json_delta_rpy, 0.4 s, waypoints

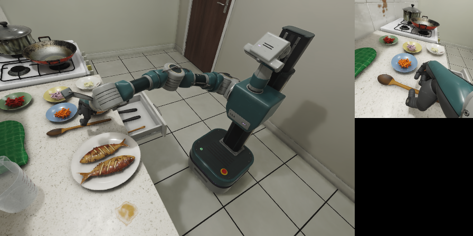R 768 -299 270, 46 -10 -88, -19 -98 1, 16, tips 18 25 107, 18 68 108, 6 43 74, -10 40 66, -22 39 59. Camera 809 250 783, -51 -49 -71, -77 62 12

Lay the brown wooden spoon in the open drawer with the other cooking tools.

{"arm": {"position": {"x": 9.0, "y": -6.1, "z": -51.3}, "rotation": {"roll": 0.1, "pitch": 0.2, "yaw": -1.2}, "grip": 0.17, "thumb": {"thumb_x": 0.0, "thumb_y": -0.2, "thumb_z": 0.1}, "index": {"index_x": 0.0, "index_y": 0.1, "index_z": 0.1}, "middle": {"middle_x": 0.0, "middle_y": 0.0, "middle_z": 0.1}, "ring": {"ring_x": 0.0, "ring_y": 0.0, "ring_z": 0.1}, "little": {"little_x": 0.2, "little_y": 0.0, "little_z": -0.2}}}
